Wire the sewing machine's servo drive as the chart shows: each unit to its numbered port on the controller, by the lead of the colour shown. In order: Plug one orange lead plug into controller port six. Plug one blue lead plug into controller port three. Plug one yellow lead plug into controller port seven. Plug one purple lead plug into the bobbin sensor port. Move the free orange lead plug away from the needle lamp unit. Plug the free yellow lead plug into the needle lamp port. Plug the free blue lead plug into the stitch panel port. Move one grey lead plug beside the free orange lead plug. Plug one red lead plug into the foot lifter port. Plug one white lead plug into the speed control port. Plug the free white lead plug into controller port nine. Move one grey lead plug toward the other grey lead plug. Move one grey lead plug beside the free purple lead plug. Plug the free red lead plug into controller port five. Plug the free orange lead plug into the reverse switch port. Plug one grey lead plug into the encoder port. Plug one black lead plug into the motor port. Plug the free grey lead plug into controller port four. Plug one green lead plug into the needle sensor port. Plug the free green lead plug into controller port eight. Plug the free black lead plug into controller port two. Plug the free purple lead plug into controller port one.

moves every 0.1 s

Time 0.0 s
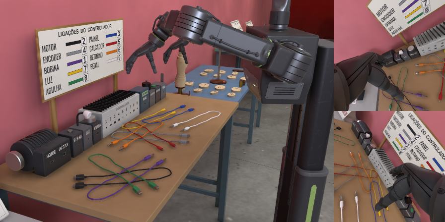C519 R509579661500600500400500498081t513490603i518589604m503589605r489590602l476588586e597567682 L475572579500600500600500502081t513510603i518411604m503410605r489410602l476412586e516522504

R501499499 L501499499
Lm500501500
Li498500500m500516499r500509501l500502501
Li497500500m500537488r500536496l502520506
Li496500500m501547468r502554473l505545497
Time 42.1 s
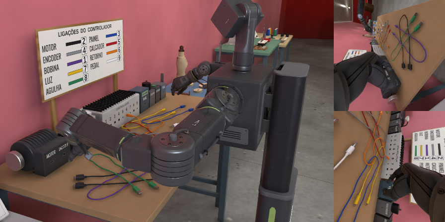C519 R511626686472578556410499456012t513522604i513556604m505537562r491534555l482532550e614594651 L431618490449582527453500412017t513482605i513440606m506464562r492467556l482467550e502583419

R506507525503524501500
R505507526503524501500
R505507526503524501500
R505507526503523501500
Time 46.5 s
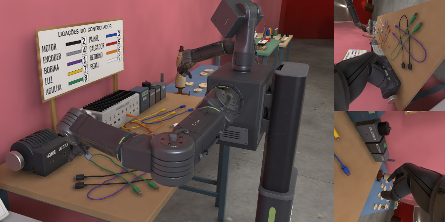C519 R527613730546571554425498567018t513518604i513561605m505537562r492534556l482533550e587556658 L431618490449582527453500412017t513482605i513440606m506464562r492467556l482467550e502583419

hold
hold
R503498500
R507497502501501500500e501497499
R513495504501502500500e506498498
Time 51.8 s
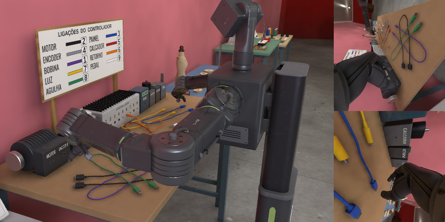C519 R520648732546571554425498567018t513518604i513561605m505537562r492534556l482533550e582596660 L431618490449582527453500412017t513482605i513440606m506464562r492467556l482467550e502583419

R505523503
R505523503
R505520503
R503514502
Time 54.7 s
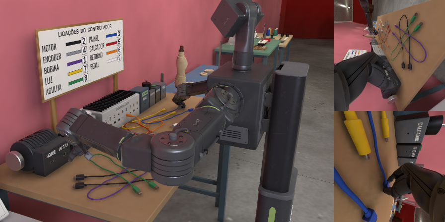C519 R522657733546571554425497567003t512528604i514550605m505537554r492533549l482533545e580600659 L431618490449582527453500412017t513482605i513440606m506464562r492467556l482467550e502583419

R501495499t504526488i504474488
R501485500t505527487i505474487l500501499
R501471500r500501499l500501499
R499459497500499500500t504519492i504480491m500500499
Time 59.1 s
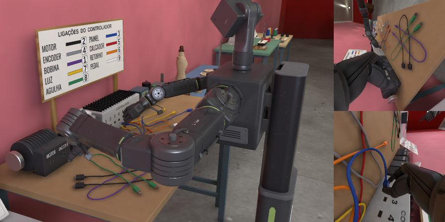C519 R451646632434571526462498408004t514528604i513550605m505538552r491536547l482535543e559599657 L431618490449582527453500412017t513482605i513440606m506464562r492467556l482467550e502583419

hold
hold
hold
hold
hold
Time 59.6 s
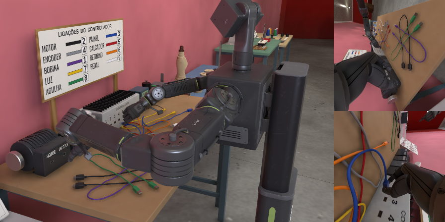C519 R451646632434571526461498408004t514528604i513550605m505538552r491536547l482535543e559599657 L431618490449582527453500412017t513482605i513440606m506464562r492467556l482467550e502583419

hold
Rt499513496
hold
R500500502
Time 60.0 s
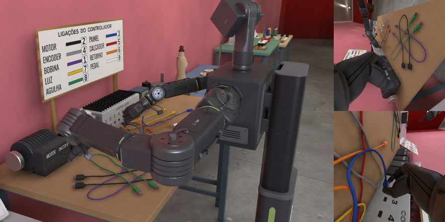C519 R451646632434571526461498408004t513528604i513550605m505538552r491536547l482535543e559599657 L431618490449582527453500412017t513482605i513440606m506464562r492467556l482467550e502583419

R496501506501498502500
R491503511501496504500
R488504514502495505500
R488504515502495505500
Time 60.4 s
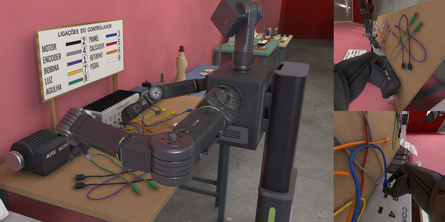C519 R448648636431568524465497406004t513528604i513550605m505538552r491536547l482535543e557601656 L431618490449582527453500412017t513482605i513440606m506464562r492467556l482467550e502583419

R491503510
R495501506
hold
R501500501500500501500
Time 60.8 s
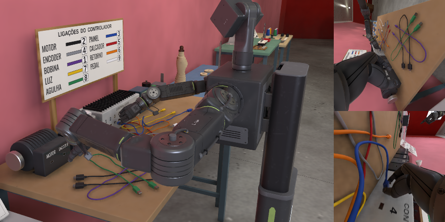C519 R446648638429566523468498405004t512528604i513550605m505538552r491536547l482535543e556604655 L431618490449582527453500412017t513482605i513440606m506464562r492467556l482467550e502583419

hold
hold
R501499500
hold
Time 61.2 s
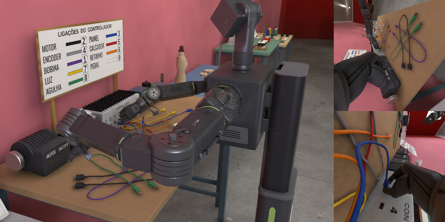C519 R446648638428566523468497405004t512528604i513550605m505538552r491536547l482535543e556604655 L431618490449582527453500412017t513482605i513440606m506464562r492467556l482467550e502583419

hold
hold
hold
hold
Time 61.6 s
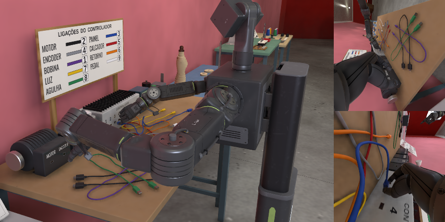C519 R446648638428566523468497405004t512528604i513550605m505538552r491536547l482535543e556604655 L431618490449582527453500412017t513482605i513440606m506464562r492467556l482467550e502583419

hold
hold
hold
hold
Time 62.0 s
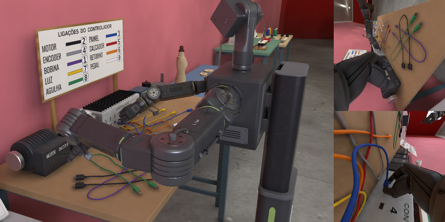C519 R446648638428566523468497405004t512528604i513550605m505538552r491536547l482535543e556604655 L431618490449582527453500412017t513482605i513440606m506464562r492467556l482467550e502583419

R500499500
R498499501
R496499502
R495499502
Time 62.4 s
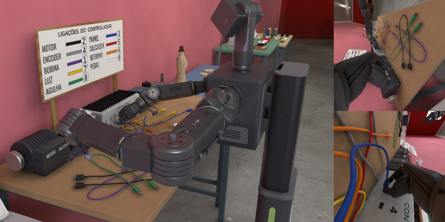C519 R445648638428566523468497405004t512528604i513550605m505538552r491536547l482535543e555604654 L431618490449582527453500412017t513482605i513440606m506464562r492467556l482467550e502583419

R496499502
hold
Rt502516494i503485494
Rt502519493i503482493
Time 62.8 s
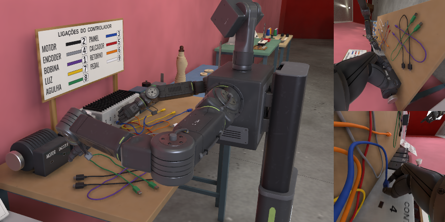C519 R444648638428566523468497405004t513528604i514550605m505538552r491536547l482535543e554605654 L431618490449582527453500412017t513482605i513440606m506464562r492467556l482467550e502583419

Rt502522491i503480491
Rt502524490i504477489
Rt503526488i505475487
Rt502527488i503473486
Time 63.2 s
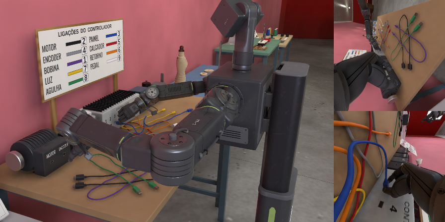C519 R444648639428566523468497405003t513529604i514550605m505538552r491536547l482535543e554605654 L431618490449582527453500412017t513482605i513440606m506464562r492467556l482467550e502583419

Rt502525489i504475488
R501500502t502524490i504476489
Rt502523491i504478490
R501502502t502522491e498498500
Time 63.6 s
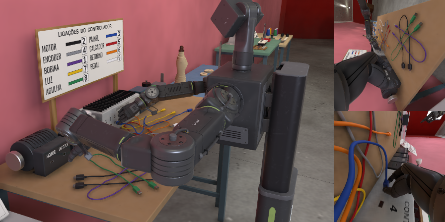C519 R444648639428566523468497405003t513529604i514550605m505538552r491536547l482535543e554605654 L431618490449582527453500412017t513482605i513440606m506464562r492467556l482467550e502583419

R500502500
R499502498t502521491i503478490
R499500497t502521492
R499499497i503479491
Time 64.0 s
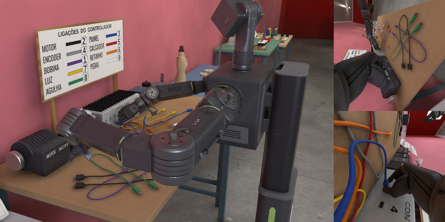C519 R444648638428566523467497405003t513528604i514550605m505538552r491536547l482535543e554604654 L431618490449582527453500412017t513482605i513440606m506464562r492467556l482467550e502582419

R499497498t502520492
R500496499
R501496501
R501498502
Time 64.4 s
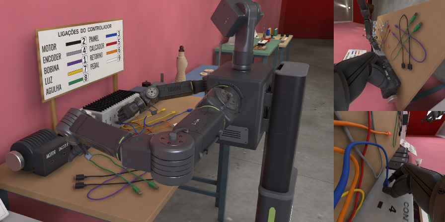C519 R444648638428566523467497405003t514528604i513550605m505538552r491536547l482535543e554603654 L431618490449582527453500412017t513482605i513440606m506464562r492467556l482467550e502582419

R502500503
R502502503t500518493i503481492
R501503502t500520492i504479491
R499503499t500517494i500482492
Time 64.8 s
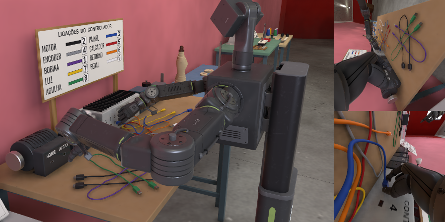C519 R444648639428566523468497405003t513528604i518550606m505538552r491536547l482535543e554604654 L431618490449582527453500412017t513482605i513440606m506464562r492467556l482467550e502582419

R499501498t500520493i495480491
R497498499t503520492i502479490
R497498500t504521492i502480491
R497499501
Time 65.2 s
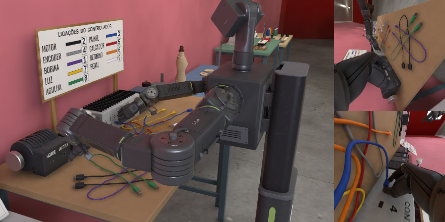C519 R444648639428566523468497405003t513528604i515549605m505538552r491536547l482535543e553604654 L431618490449582527453500412017t513482605i513440606m506464562r492467556l482467550e502582419

hold
R498500501
hold
hold
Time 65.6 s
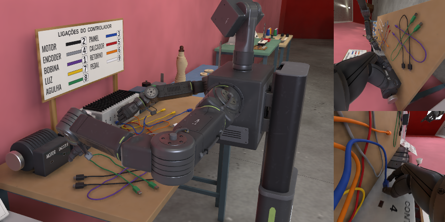C519 R443648639428566523468497405003t513528605i517549605m505538552r491536547l482535543e553604654 L431618490449582527453500412017t513482605i513440606m506464562r492467556l482467550e502582419

hold
R498500500t504530486i502472485m500500501
R496500500t504532483i503470482
R494500501t505533483
R492499502
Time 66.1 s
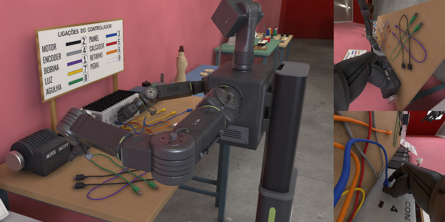C519 R443648639429566523468497405003t514528604i514549605m505538553r491536547l482535543e552604653 L431618490449582527453500412017t513482605i513440606m506464562r492467556l482467550e502582419

R489499504
R488500505t503531483
R489500504
hold
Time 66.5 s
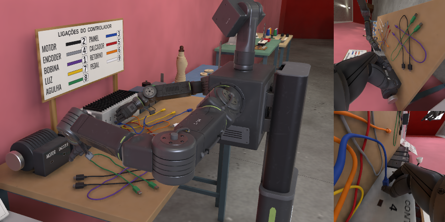C519 R442648639429566522468497405002t518529604i514550605m505538553r491536547l482535543e550605653 L432618490449582527453500412017t513482605i513440606m506464562r492467556l482467550e502582419

R492501503
hold
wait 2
R492501501
R491501501
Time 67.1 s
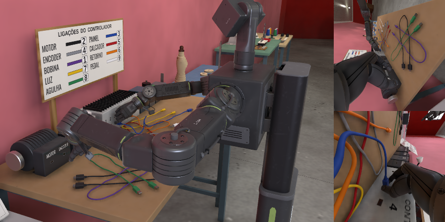C519 R441648639429566523468498405002t519529604i514549605m505538553r491536547l482535543e550605652 L432618490449582527453500412017t513482605i513440606m506464562r492467556l482467550e502582419

R491501502
R492501504
hold
R492501503
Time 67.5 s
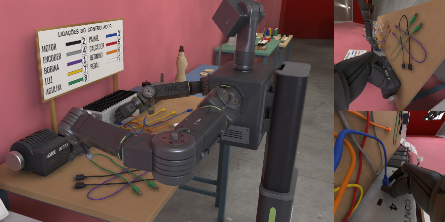C519 R441648640429566522468498405002t519529603i514549605m505538553r491536547l482535543e549605652 L432618490449582527453500412017t513482605i513440606m506464562r492467556l482467550e502582419

R493501502
hold
hold
R496501500
R499501499
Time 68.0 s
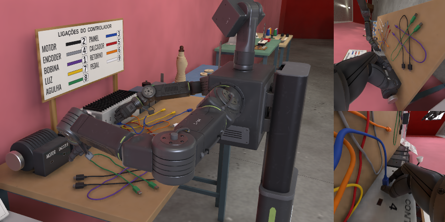C519 R441648640429566523468498405002t519529604i514549605m505538553r491536547l482535543e550605652 L432618490449582527453500412017t513482605i513440606m506464562r492467556l482467550e502582419

hold
R499501500
hold
hold
R500500500500500500500
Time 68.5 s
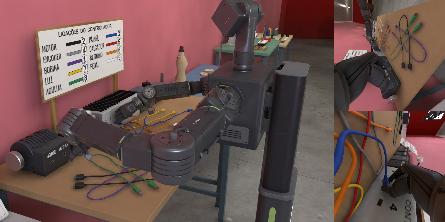C519 R441648639429566523468498405002t518529604i513549605m505538553r491536547l482535543e550605653 L431618490449582527453500412017t513482605i513440606m506464562r492467556l482467550e502582419

hold
hold
hold
R501499500
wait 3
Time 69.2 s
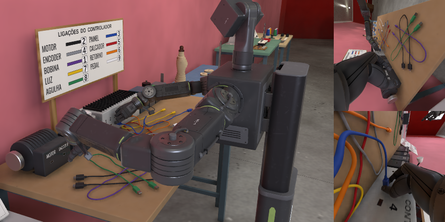C519 R441648639429566523468498405002t518529604i513549605m505538553r491536547l482535543e551605653 L431618490449582527453500412017t513482605i513440606m506464562r492467556l482467550e502582419

R501499500
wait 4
Rt500518493i503482492
Rt500502500i500498500
Rt500499500i499501500
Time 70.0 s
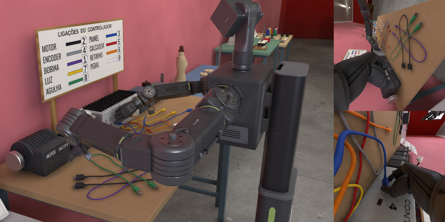C519 R441648640429566523468498405004t519527604i515551606m505538553r491536547l482535543e551604653 L431618490449582527453500412017t513482605i513440606m506464562r492467556l482467550e502582419

Rt499499500
Rt499499499i499501499
Rt499498499i499502499
Rt497495500i499505500m500500502r500500501l500500501
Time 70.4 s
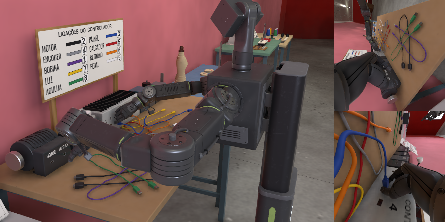C519 R441648639429566523468498405007t518526604i513552605m505538553r491536547l482535543e551605653 L431618490449582527453500412017t513482605i513440606m506464562r492467556l482467550e502583419

Rt496495501m500499505r500498505l501498504
Rt496497501m500499503r500499503l500499503
Rm500499506r500498505l501498505
R503500499t498500500r500500503l500500503
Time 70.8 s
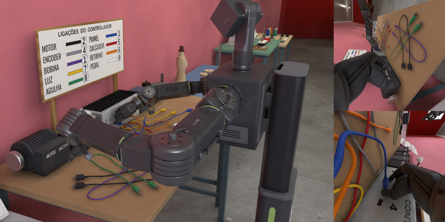C519 R441648639429566523468498405013t514521604i512557605m505536559r491534552l482533547e551605653 L431618490449582527453500412017t513482605i513440606m506464562r492467556l482467550e502583419

R506500497499502499500m500500504
R509500495499503498500r500500502l500500501
R512500494499503497500m500500502l500500501
R515500494499503497500
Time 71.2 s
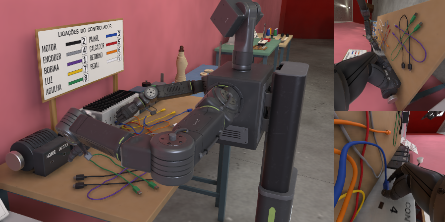C519 R443648638430568524465498406013t513522604i512557605m505536561r491534554l482533549e553603654 L431618490449582527453500412017t513482605i513440606m506464562r492467556l482467550e502583419

R516499494498504497500r500500501
R514499494
Rr500499501
R505500498
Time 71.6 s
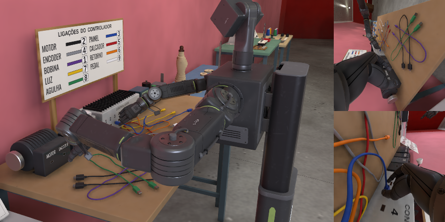C519 R448648636433570525462497408013t513522604i512557605m505536562r491534555l482534549e556601656 L431618490449582527453500412017t513482605i513440606m506464562r492467556l482467550e502583419

hold
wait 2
Rt500505500i501494500l501499501
hold
Ri501494500
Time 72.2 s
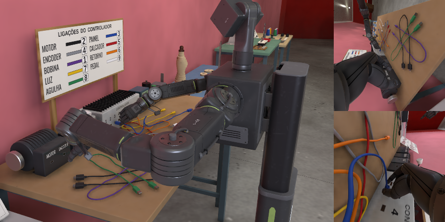C519 R448648636433570525462497408006t513525604i513552606m505536562r491533556l482533550e556601656 L431618490449582527453500412017t513482605i513440606m506464562r492467556l482467550e502583419

Rt500504500i500494500
Rt500504500i500495500
Ri500494500
Rt499504500i500498500
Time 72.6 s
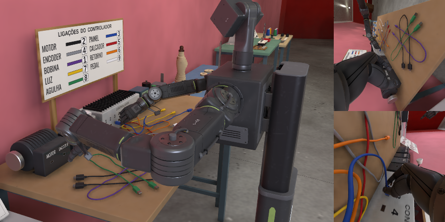C519 R448648636433570525462497408000t513529604i513547606m505536562r491533556l482533550e556601656 L431618490449582527453500412017t513482605i513440606m506464562r492467556l482467550e502583419

Rt499504500
Rt500501500i501495499
Rt501506498i502489497m500500499r500501499l500500499
Rt502510496i503484494m500500497r500500497l500500498
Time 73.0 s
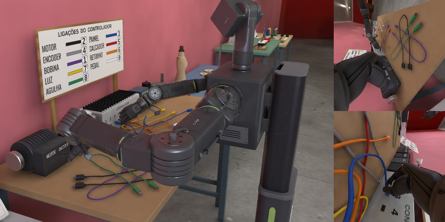C519 R448648636433570525462497408000t513530605i514545606m505536562r492534555l482533550e556601656 L431618490449582527453500412017t513482605i513440606m506464562r492467556l482467550e502582419

Rt501515495i503482493l501500498
Rm500500497l501500498
Rt501515495m500500497r500500498l501500498
Rt501516494i503483493r500500498
